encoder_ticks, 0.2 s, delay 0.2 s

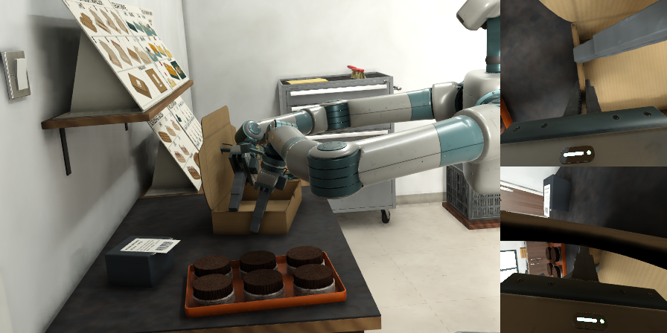R joints 84 11 -87 63 122 -49 38, 736 162 75, 3 79 -61, -1 -61 -79, 0. L joints 84 36 -84 104 67 -87 68, 679 171 24, 34 2 -94, 1 -100 -2, 9. Torso joints 528. Base. Camera 333 1547 519, 24 -94 -23, -97 -23 -8
3005,2171,1058,2765,3435,1489,2485,0,3002,2459,1095,3237,2809,1056,2823,9,528,0,0,2048

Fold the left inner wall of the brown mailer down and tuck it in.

3075,2196,1018,2808,3435,1459,2540,0,3006,2460,1096,3244,2811,1052,2829,24,525,0,0,2048
